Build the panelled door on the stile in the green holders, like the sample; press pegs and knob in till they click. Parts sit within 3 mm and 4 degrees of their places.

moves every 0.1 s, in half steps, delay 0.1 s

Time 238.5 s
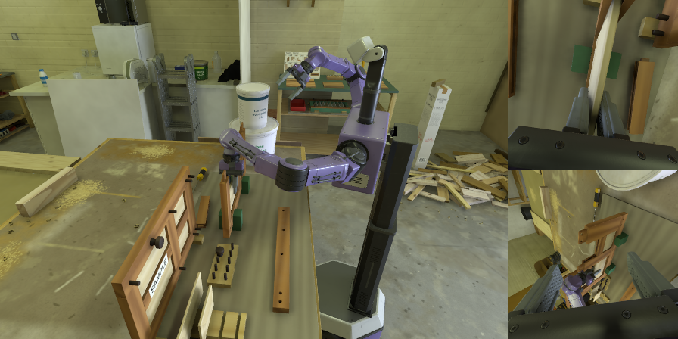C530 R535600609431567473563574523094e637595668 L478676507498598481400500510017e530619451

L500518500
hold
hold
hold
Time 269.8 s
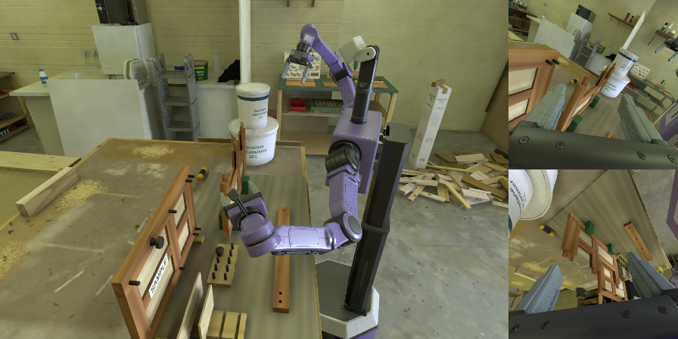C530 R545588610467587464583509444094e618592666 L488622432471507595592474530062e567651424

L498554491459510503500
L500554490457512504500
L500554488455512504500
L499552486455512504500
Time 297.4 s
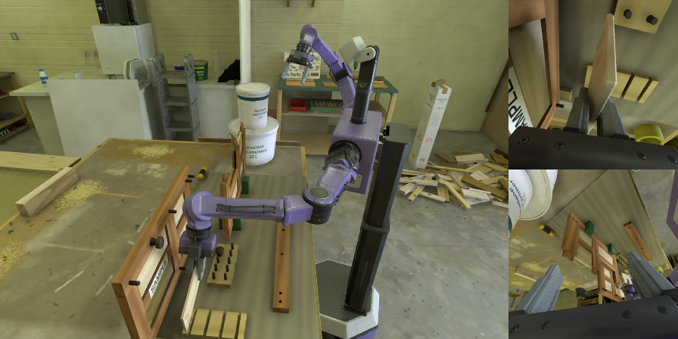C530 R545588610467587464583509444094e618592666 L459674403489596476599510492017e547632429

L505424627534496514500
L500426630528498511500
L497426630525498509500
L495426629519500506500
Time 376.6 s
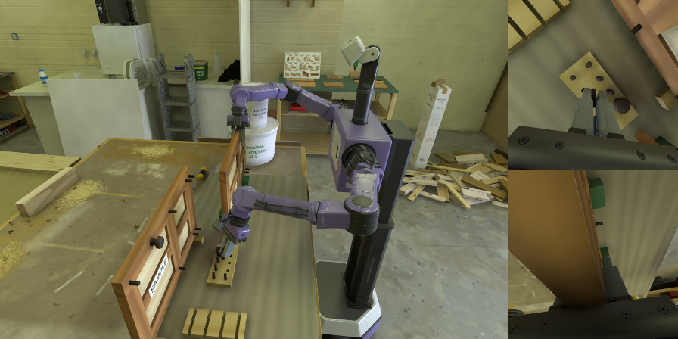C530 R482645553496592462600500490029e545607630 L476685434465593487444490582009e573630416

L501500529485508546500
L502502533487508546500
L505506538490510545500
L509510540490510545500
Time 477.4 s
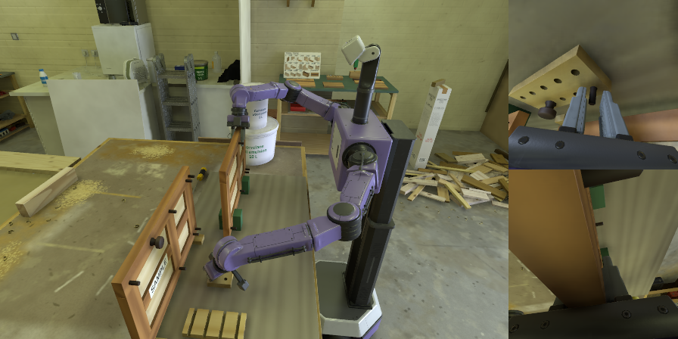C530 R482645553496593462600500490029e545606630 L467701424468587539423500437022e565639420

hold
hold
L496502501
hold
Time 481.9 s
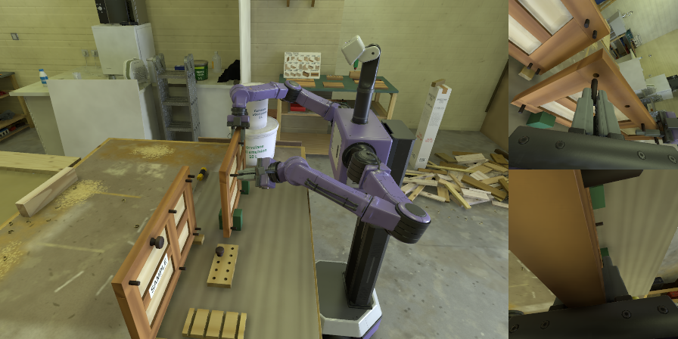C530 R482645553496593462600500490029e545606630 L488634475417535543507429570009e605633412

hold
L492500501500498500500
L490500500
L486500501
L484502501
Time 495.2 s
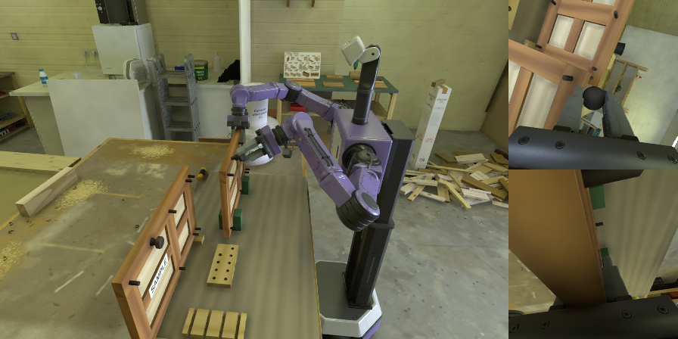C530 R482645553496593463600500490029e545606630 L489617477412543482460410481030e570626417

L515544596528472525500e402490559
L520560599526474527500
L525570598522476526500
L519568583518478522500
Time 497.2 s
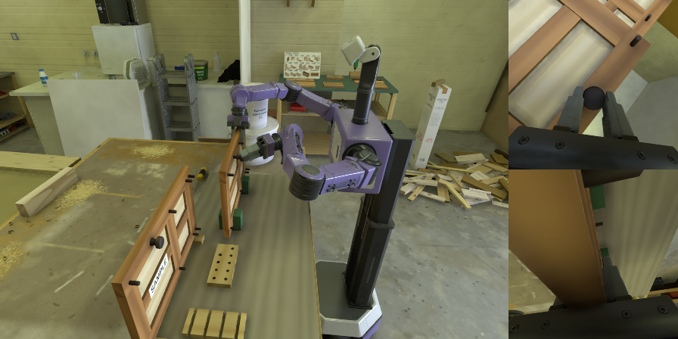C530 R482645553496593463600500490029e545606630 L488634506410526464495414450030e539621442

hold
hold
L490502500
L484502501
L477504502
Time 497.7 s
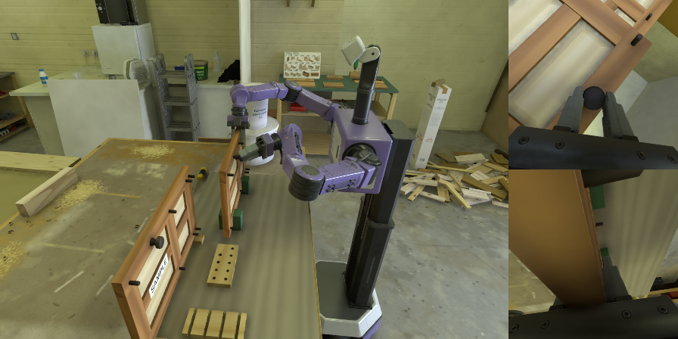C530 R482645553496593463600500490029e545606630 L487634506410526464495414450030e539621442

L477504502
hold
L492502501
L496502501
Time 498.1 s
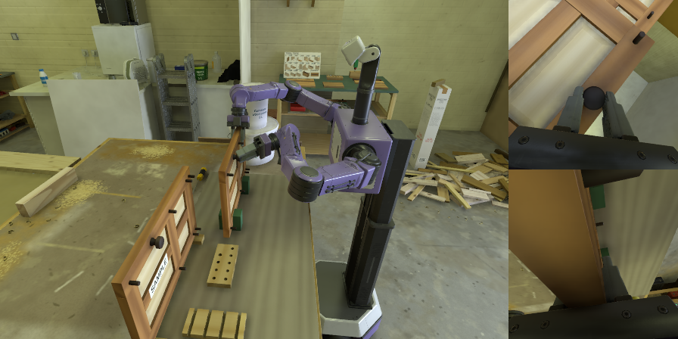C530 R482645553496593463599500490029e545606630 L485634506410526464495414450030e539622443

L496502501500500500530
hold
hold
hold
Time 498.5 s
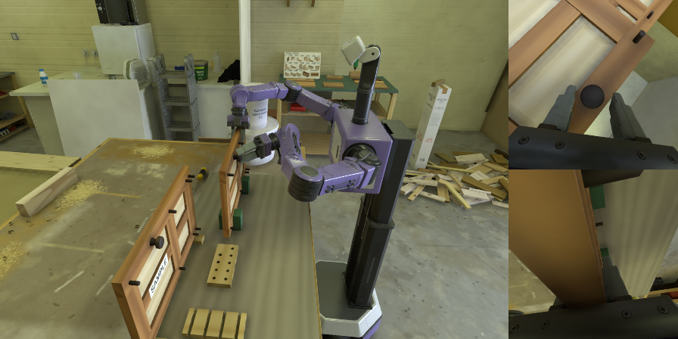C530 R482645553496593463600500490029e545606630 L485634506410526464496414450061e539622443

L498504498
L524506492
L547508486
L545508486
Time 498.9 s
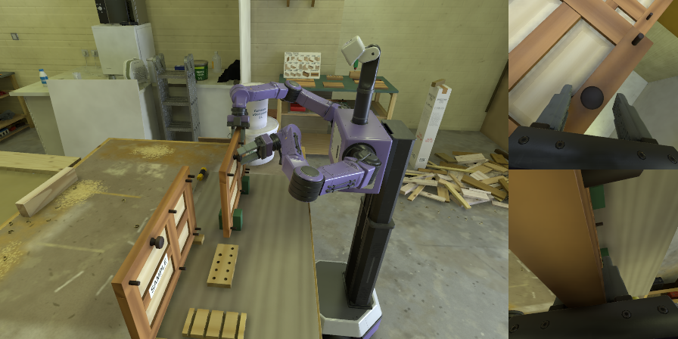C530 R482645553496593463600500490029e545606630 L487634506410525464496414450060e539621442

L525508486
L504508491
hold
hold
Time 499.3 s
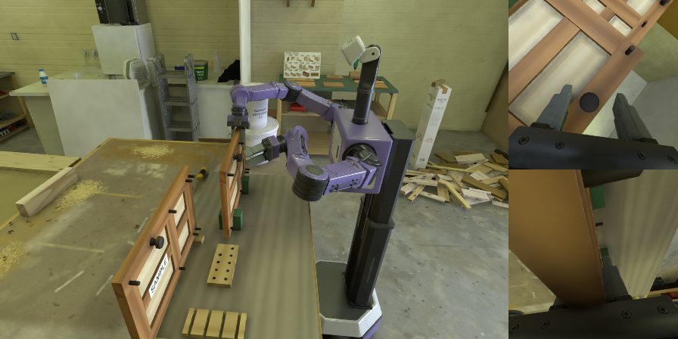C530 R482645553496593463600500490029e545606630 L493635504410525464496414450060e541619440

hold
L494502501500500498460
L494502501500500498460
L494502501500500500460
L494502501500500500480
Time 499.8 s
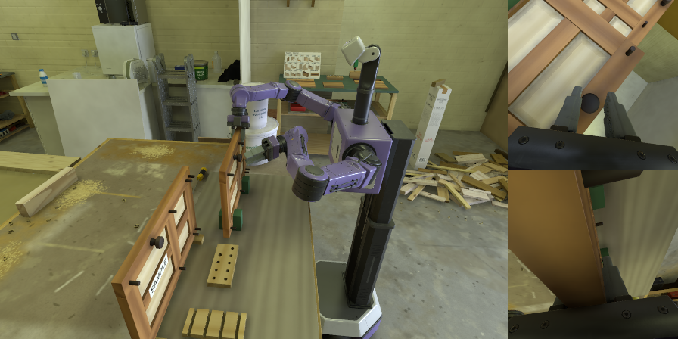C530 R482645553496593463600500490029e545606630 L493635504410526464495414450020e541619440

hold
hold
L490504500
L482504501
L474504499
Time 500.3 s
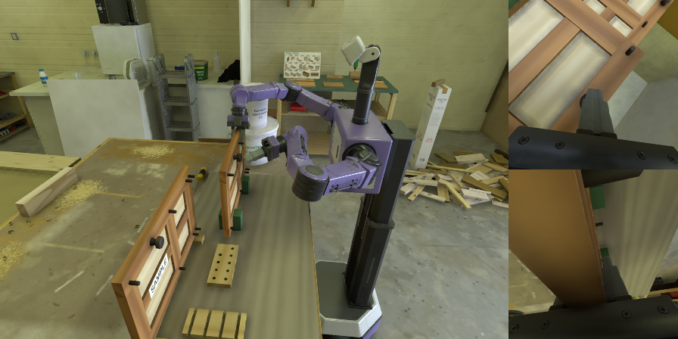C530 R482645553496593463600500490029e545606630 L492635504410526464495414450000e541619440

L469504500
L469504500
L469506500
L469506500
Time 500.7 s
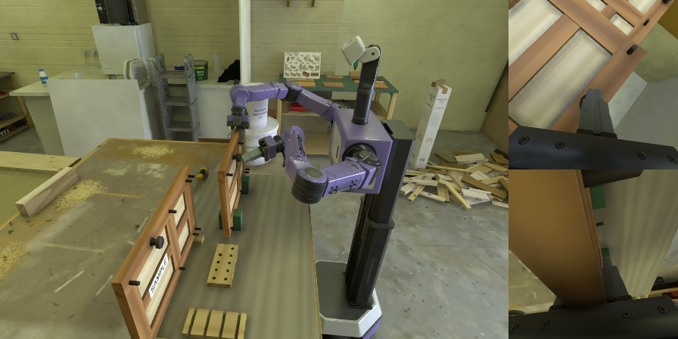C530 R482645553496593463599500489029e545606630 L489635504410526464495414450000e541621440

hold
hold
R499526496
R501526496 L476508500
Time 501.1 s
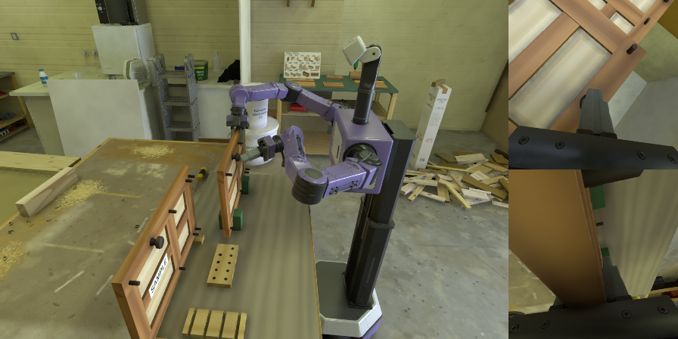C530 R482645553497593463599499489029e545606629 L488635504410525464496414450000e541622440

hold
hold
L494508497
L513506496
R499526496 L533500496501500494500
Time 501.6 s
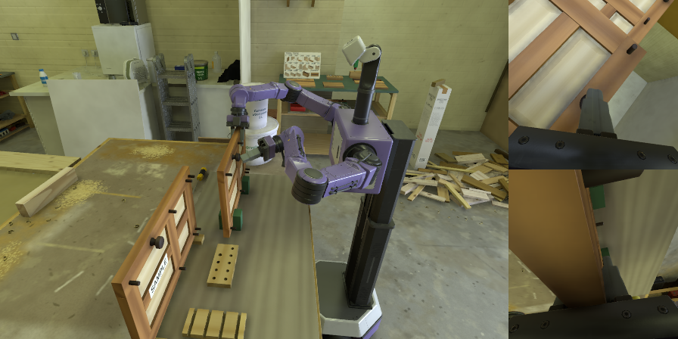C530 R482645553496593463599500489029e545606629 L489635504410525464496414450000e541622440

R496526497 L551484499502502490540
L559456511507502483540
R494526499496500499518 L558434529511504476540e509430516
R494526497 L549440552508504477540e501414541
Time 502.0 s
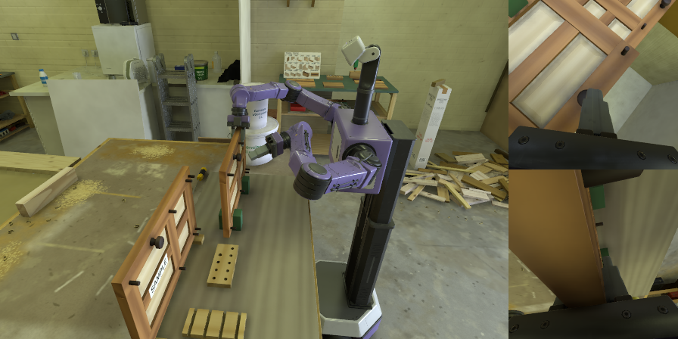C530 R483645553496593463600500490029e545606630 L498630504411531466490415448000e542617439

R494522497 L542464571504502487540e490412565
R494508497 L520512571497498504540e480432578
R494490497 L497554558493496517511e475454583
R494466497 L485568540490496521500e476470573
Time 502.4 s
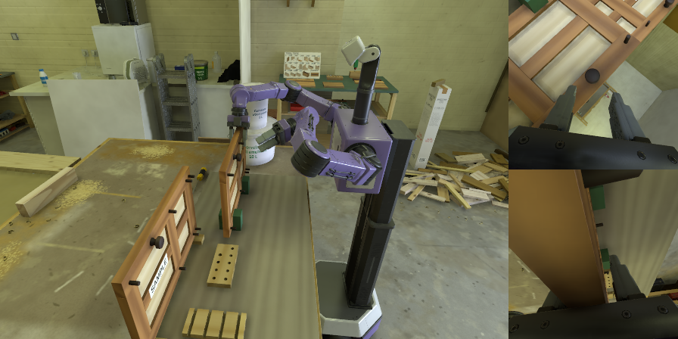C530 R482645553496593463600500490047e545606629 L505626515413537467485417446050e541603448

R496442497 L487558526492498519500e483476562
R500428498 L497534516496498513500e488484541
R504424499 L503516507e494492521
R502426498
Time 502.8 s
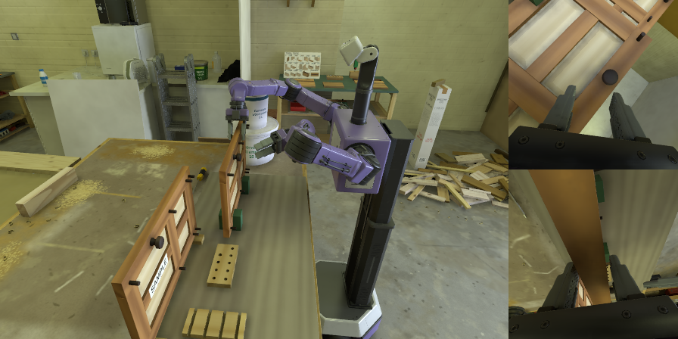C530 R482636553497592461600500490047e546603628 L502635519411526464495414450050e538598459

R502426498500500500504
R511422498
R525412496
R548408495
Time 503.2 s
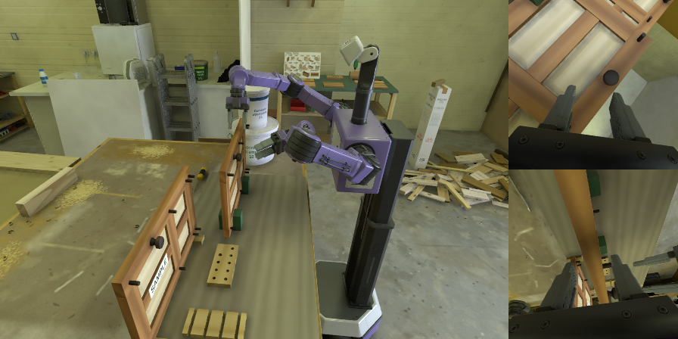C530 R482623553497592461600500490051e548597624 L502636519410526464496414450050e538598460

R566410494
R566426494
R554444496
R531468498
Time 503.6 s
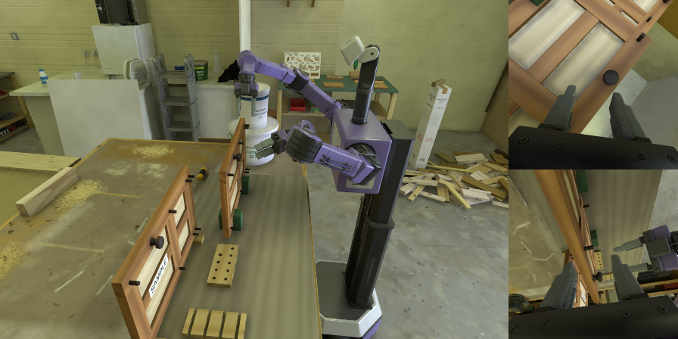C530 R493608552496592461600500490051e552590624 L503635519410526464496414450050e538598460

R514486499
hold
hold
hold
hold
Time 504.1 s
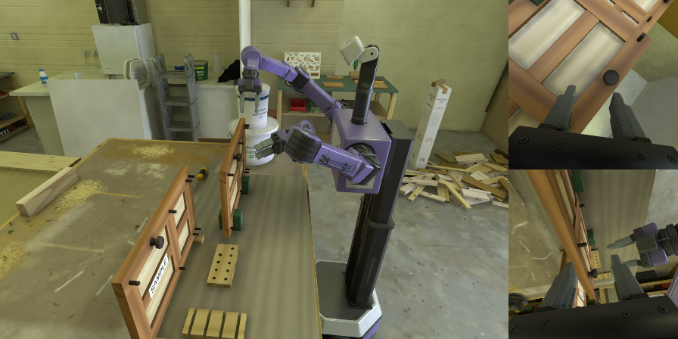C530 R495606552496592461600500490051e554588625 L502636519410526464496414450050e538598460

hold
R500500500 L502500500
L506498501
hold
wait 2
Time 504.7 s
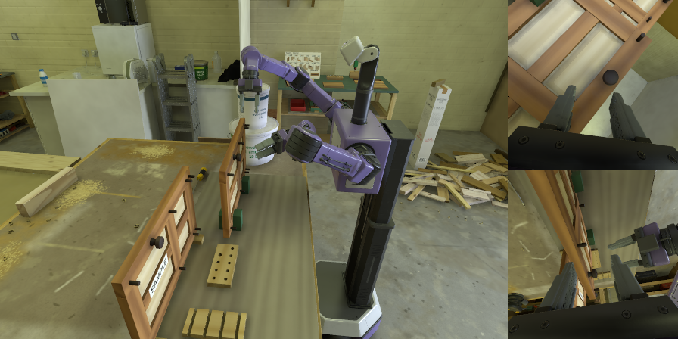C530 R495606552497592461600500490051e554588625 L503635520410526464496414450050e538598460

hold
hold
hold
hold
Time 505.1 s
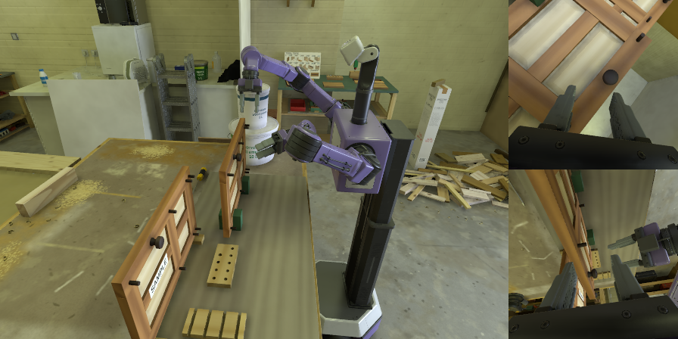C530 R495606552497592461600500490051e554588625 L503635520410526464496414450050e538598460

hold
hold
hold
hold
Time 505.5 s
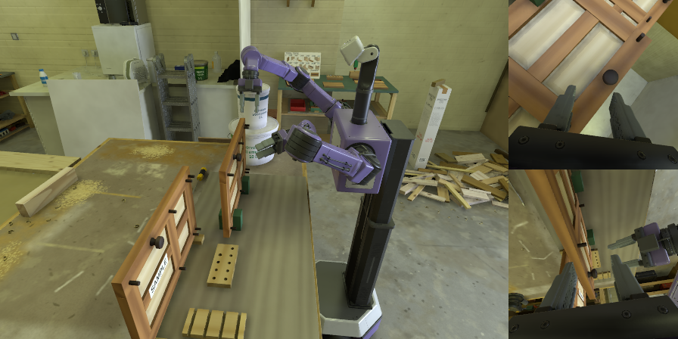C530 R495606552497592461600500490051e554588625 L503635520410526464496414450050e538598460

done
